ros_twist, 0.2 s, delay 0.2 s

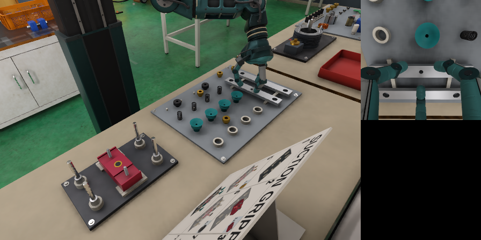R 453 290 904, 0 0 -100, -88 48 0, 55, tips 0 -36 152, 31 18 152, -31 18 153. Base. Camera 818 -337 1350, -59 48 -66, 67 74 -6

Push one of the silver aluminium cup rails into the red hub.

twist: {linear: {x: 0.000, y: -0.001, z: -0.047}, angular: {x: 0.00, y: 0.00, z: 0.00}}
gripper: {position: 0.055}
thumb: {thumb_x: 0.000, thumb_y: 0.000, thumb_z: 0.000}
index: {index_x: 0.000, index_y: 0.000, index_z: 0.000}
middle: {middle_x: 0.000, middle_y: 0.000, middle_z: 0.000}
cmd_vel: {linear: {x: 0.000, y: 0.000}, angular: {z: 0.00}}
